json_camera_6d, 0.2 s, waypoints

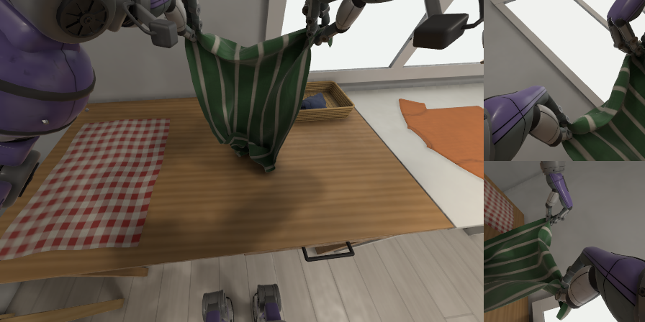R 134 -230 291, 7 -5 100, -80 -60 2, 0, tips 17 38 124, 21 49 125, 7 49 125, -13 47 121. L -92 -249 308, 7 -5 100, -33 94 7, 0, tips 15 -39 124, 22 -51 126, 4 -49 125, -13 -47 121. Base. Head -6 54. Camera 1260, 0 -59 -81
{"right": {"position": [0.134, -0.230, 0.291], "rotation": [-0.598, 0.797, 0.082, -0.798, -0.602, 0.025], "gripper": 0.000, "thumb": [0.017, 0.038, 0.124], "index": [0.021, 0.049, 0.125], "middle": [0.007, 0.049, 0.125], "ring": [-0.013, 0.047, 0.121]}, "left": {"position": [-0.092, -0.249, 0.308], "rotation": [0.942, 0.333, -0.044, -0.330, 0.941, 0.074], "gripper": 0.000, "thumb": [0.015, -0.039, 0.124], "index": [0.022, -0.051, 0.126], "middle": [0.004, -0.049, 0.125], "ring": [-0.013, -0.047, 0.121]}, "base": [0.000, 0.000, 0.000], "head": [-0.105, 0.942]}

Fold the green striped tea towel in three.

{"right": {"position": [0.114, -0.254, 0.258], "rotation": [-0.556, 0.824, 0.108, -0.831, -0.553, -0.060], "gripper": 0.000, "thumb": [0.020, 0.073, 0.106], "index": [0.019, 0.028, 0.114], "middle": [0.005, 0.039, 0.119], "ring": [-0.013, 0.047, 0.121]}, "left": {"position": [-0.119, -0.258, 0.264], "rotation": [0.958, 0.284, 0.021, -0.285, 0.951, 0.121], "gripper": 0.000, "thumb": [0.020, -0.075, 0.105], "index": [0.019, -0.027, 0.113], "middle": [0.005, -0.038, 0.119], "ring": [-0.013, -0.048, 0.121]}, "base": [0.000, 0.000, 0.000], "head": [-0.106, 0.942]}
